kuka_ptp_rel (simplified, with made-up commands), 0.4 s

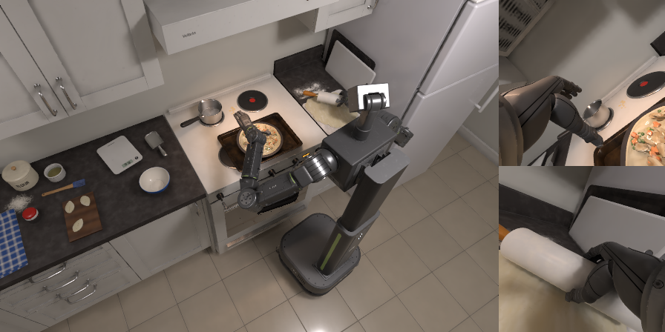R joints -14 44 7 122 -1 -68 79, 472 -430 59, 44 -3 -90, 56 -77 31, 56, tips 12 4 104, 18 73 106, 2 72 105, -11 70 103, -23 81 89. L joints 26 53 -29 125 15 -48 47, 568 205 195, 60 -13 -79, -77 17 -62, 81, tips 13 10 103, 18 -89 104, 3 -89 105, -11 -90 102, -24 -88 86. Torso joints 809. Base. Camera -382 882 1465, 46 -35 -82, -60 -80 0

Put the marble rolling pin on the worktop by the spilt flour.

R: PTP_REL {A1 0.89, A2 -0.09, A3 -0.35, A4 0.62, A5 0.13, A6 -1.22, A7 -0.32}
R: GRIP(41.6)
R: SET_little({little_x 0.9, little_y -6.1, little_z 2.6})
L: PTP_REL {A1 0.02, A2 -0.05, A3 -0.02, A4 0.12, A5 -0.07, A6 -0.15, A7 0.01}
